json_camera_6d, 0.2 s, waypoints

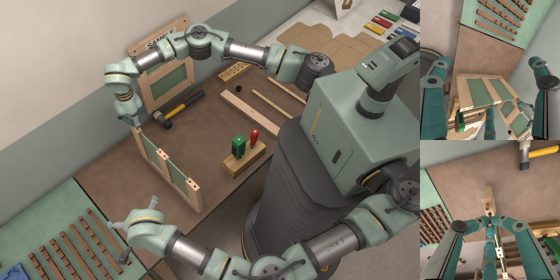R -277 -65 1167, 3 55 83, 100 -3 -1, 5, tips 0 -10 146, 9 5 146, -9 5 146. L -204 242 919, -28 19 94, -96 -4 -27, 142, tips 0 82 147, 72 -42 146, -72 -42 146. Base. Camera 1233, -3 -54 -84
{"right": {"position": [-0.277, -0.065, 1.167], "rotation": [-0.022, -0.833, 0.553, 0.999, -0.034, -0.012], "gripper": 0.005, "thumb": [0.000, -0.010, 0.146], "index": [0.009, 0.005, 0.146], "middle": [-0.009, 0.005, 0.146]}, "left": {"position": [-0.204, 0.242, 0.919], "rotation": [0.015, 0.981, -0.194, -0.961, -0.039, -0.274], "gripper": 0.142, "thumb": [0.000, 0.082, 0.147], "index": [0.072, -0.042, 0.146], "middle": [-0.072, -0.042, 0.146]}, "base": [0.000, 0.000, 0.000]}

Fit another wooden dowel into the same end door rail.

{"right": {"position": [-0.278, -0.063, 1.170], "rotation": [-0.022, -0.832, 0.554, 1.000, -0.031, -0.007], "gripper": 0.000, "thumb": [0.000, -0.008, 0.145], "index": [0.004, 0.002, 0.144], "middle": [-0.005, 0.003, 0.144]}, "left": {"position": [-0.204, 0.241, 0.919], "rotation": [0.015, 0.981, -0.195, -0.961, -0.040, -0.275], "gripper": 0.142, "thumb": [0.000, 0.082, 0.147], "index": [0.072, -0.041, 0.146], "middle": [-0.071, -0.042, 0.146]}, "base": [0.000, 0.000, 0.000]}
